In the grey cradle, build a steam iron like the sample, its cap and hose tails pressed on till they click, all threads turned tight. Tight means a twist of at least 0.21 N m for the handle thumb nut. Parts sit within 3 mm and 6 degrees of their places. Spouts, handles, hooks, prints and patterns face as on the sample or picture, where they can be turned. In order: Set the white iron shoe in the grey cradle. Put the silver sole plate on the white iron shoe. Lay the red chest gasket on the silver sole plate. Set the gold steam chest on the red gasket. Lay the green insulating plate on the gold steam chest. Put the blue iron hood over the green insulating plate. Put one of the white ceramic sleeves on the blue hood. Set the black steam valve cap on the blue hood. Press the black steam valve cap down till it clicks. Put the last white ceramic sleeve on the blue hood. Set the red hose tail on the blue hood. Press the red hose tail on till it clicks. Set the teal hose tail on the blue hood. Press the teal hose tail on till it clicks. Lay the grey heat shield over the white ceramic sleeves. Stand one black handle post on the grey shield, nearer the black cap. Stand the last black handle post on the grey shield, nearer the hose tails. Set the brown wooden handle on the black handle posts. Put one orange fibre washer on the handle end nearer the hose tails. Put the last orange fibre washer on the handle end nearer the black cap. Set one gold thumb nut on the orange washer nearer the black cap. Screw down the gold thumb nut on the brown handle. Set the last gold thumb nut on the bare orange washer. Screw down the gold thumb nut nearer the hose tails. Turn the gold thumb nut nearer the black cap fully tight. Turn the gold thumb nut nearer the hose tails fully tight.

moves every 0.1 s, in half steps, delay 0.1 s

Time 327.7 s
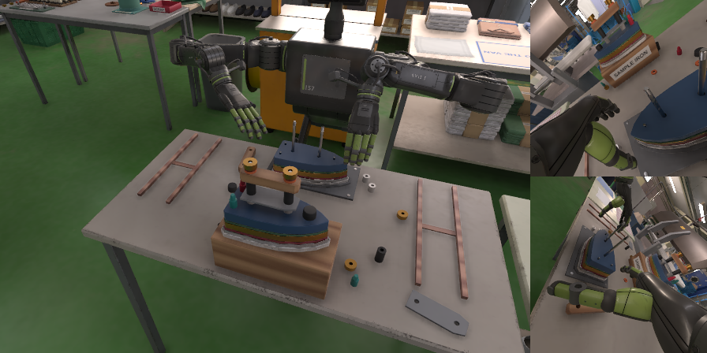C540 R478638470496597478571487431096t604501584i535628611m505637616r484615616l464612594e424610558 L557638443497600499531502595084t515503625i521403626m504404625r487403622l472403606e642602456

Rt428492528i492482510m501476506r506445450l510439461
Rl510476464
Ri499497501r500498489l505498485
Rt490501500r500500494l501500494
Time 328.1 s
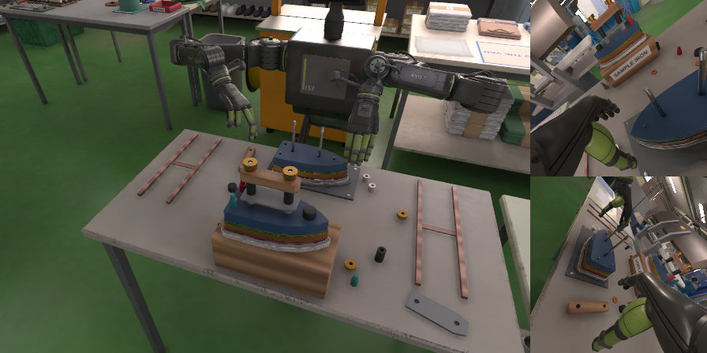C540 R478638470496597478571487431096t523487623i524606624m506606625r490540571l478538564e424610558 L557638443497600499531502595084t515503625i521403626m504404625r487403622l472403606e642602456

hold
Rr500500498l500500498 Lt500502500i501497500m501498500r500507500l500501501
Rr500500499l500500499 Lt500505499i501494499m501495500r500531493l502520504
Lt500508499i502492499m502492500r502551471l506548493
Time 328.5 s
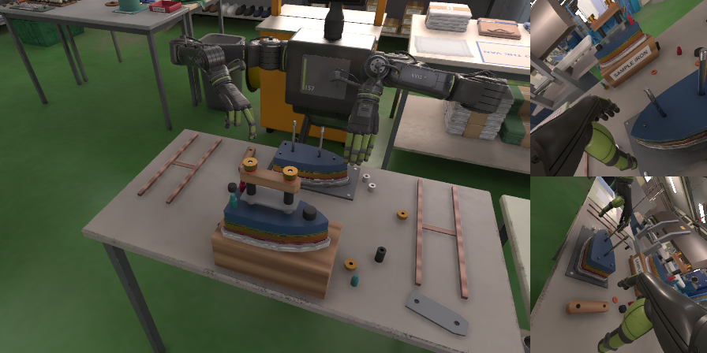C540 R478638470496597478571487431096t515488623i523603625m506606625r490540566l479539560e424610558 L557638443497600499531502595087t515504625i522401626m504402625r487408622l472404607e642602456

Lt500507499i502494499m502492500r503546450l507556467
Lr503524457l504535451
Ll502509462
Ll499497485
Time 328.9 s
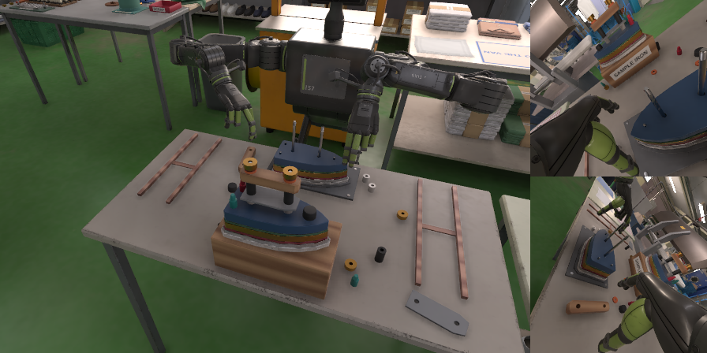C540 R478638470496597478571487431096t515488623i523603625m506606625r490540566l479539560e424610558 L557638443498600499531502595096t515512623i524394624m506394625r490460573l479463569e642602456

Lr500500498l500499496
Lr500500498
Lr500500496
Lr500500498
Lr500500498
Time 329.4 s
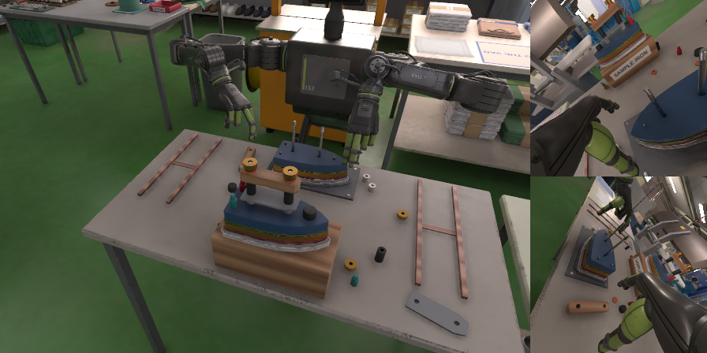C540 R478638470496597478571487431096t515488623i523603625m506606625r490540566l479539560e424610558 L557638443497600499531502595096t515512623i524394624m506394625r490460567l478461560e642602456

hold
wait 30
R501484502 L504500500501504502500t500490501i500505501m500506500
R501466502 L508502498502508503500t500484501i500512501m500512500
R502444499502500499500e503474489 L513506495503514505500t500485501i500513501m500512500
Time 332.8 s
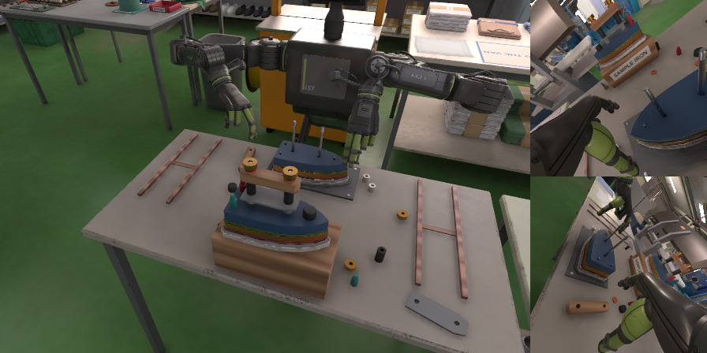C540 R478637470496597478571487431096t515488623i524604625m506606625r490540566l479539560e424610558 L557638443497600499532502595096t515510624i524396625m506395625r490460566l478461560e643602457

R499430494504500500500e505470476 L517510493505520509500t500488500i500511500m500512500
R490422478512498497500e510466450 L520512491508526509500t500487500i500511500m500512500
R483422463522498494500 L522512487508530509500t500486500i500511500m500512500
R480434458526498494500 L522514487508532509500t500494500i500511500m500512500
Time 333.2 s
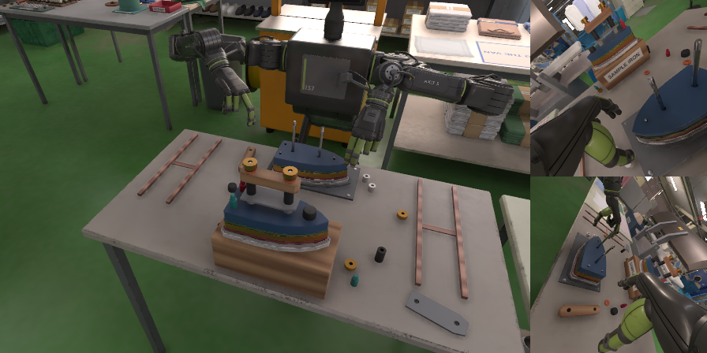C540 R477623468498598482571489431096t515488623i524604625m506606625r490540566l479539560e425604552 L560640441492600503546501589064t515491624i524412626m506411625r490460566l478461560e652607461

R481450463524498493500 L522516487509532511500t500497500i500510500m500510500
R484466472518498494500 L522514487511532510500t500498500i500505500m500505500
R489478481512500497500 L522512490510532508500i500503500m500503500
R495488491 L520512491508532509500t500501500i500502500
